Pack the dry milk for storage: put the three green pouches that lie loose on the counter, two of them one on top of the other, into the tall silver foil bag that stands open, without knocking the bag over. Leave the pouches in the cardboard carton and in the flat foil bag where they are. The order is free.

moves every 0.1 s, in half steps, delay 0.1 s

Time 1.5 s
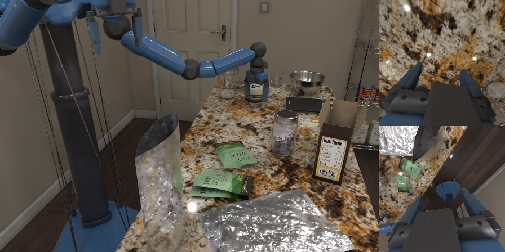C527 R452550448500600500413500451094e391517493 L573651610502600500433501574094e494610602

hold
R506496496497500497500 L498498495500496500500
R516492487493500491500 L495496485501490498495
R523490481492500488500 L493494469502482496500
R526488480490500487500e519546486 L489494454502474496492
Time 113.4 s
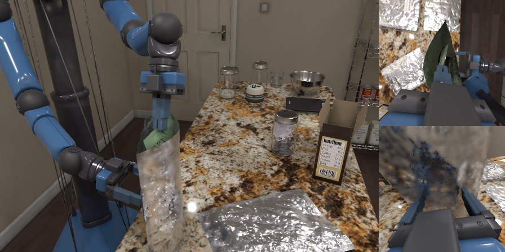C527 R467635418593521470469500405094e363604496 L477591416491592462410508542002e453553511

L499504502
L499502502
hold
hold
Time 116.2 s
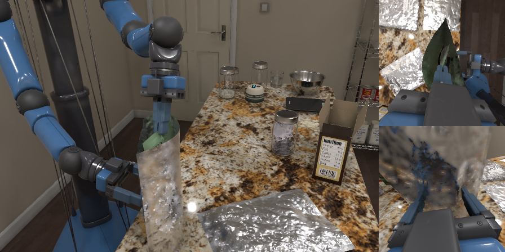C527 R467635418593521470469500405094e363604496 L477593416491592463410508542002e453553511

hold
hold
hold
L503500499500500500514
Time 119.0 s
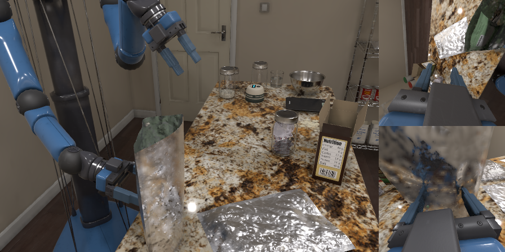C527 R467635418593521470469500405094e363604496 L495562446555580478423560524048e445570514

L500500500
hold
hold
hold
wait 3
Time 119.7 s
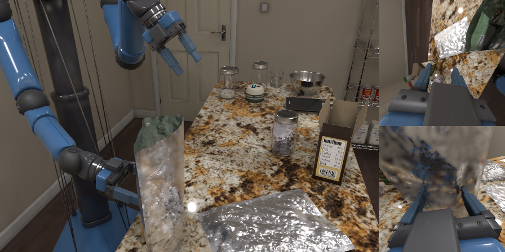C527 R467635418593521470469500405094e363604496 L495562446556580478423560523051e445570514

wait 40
R497498501
R495498502
R490500502
R488500504
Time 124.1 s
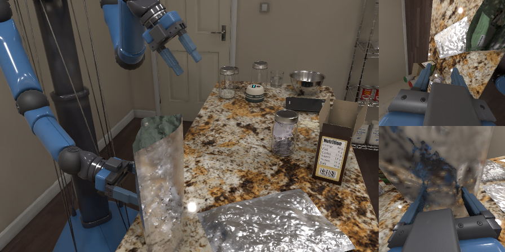C527 R466635418593521470469500405094e362604496 L495562446556580478423560523051e445570514

R487498505
R487498505
R486500507
R487498505
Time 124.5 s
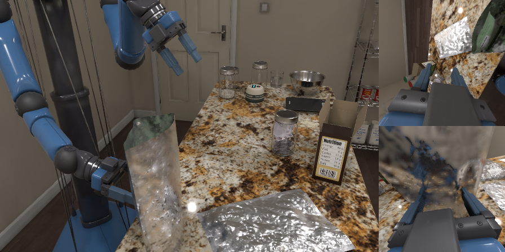C527 R463635419593521470469500405094e360607498 L495562446556580478423560523051e445570514

R488498504
R492500503
R497500503
hold
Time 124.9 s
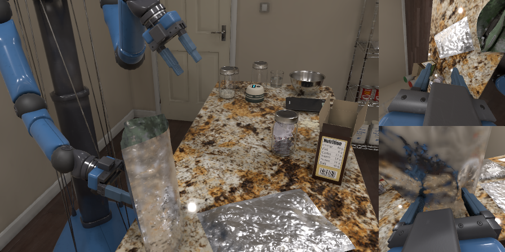C527 R461635420593521470469500405094e358608499 L495562446556580478423560523051e445570514

hold
hold
hold
hold
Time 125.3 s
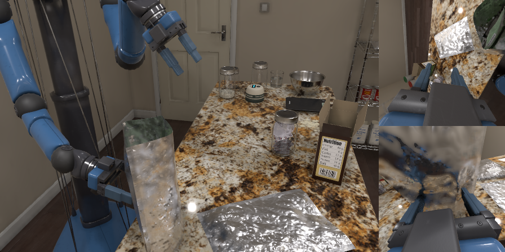C527 R461635420593521470469500405094e358609500 L495562446556580478423560523051e445570514

hold
hold
hold
hold
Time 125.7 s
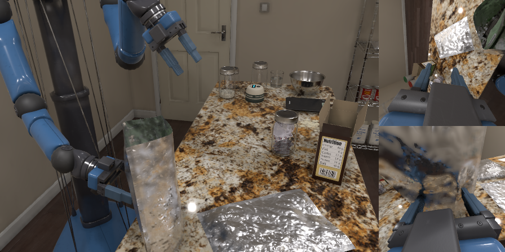C527 R461635420593521470469500405094e358609500 L495562446556580478423560523051e445570514

hold
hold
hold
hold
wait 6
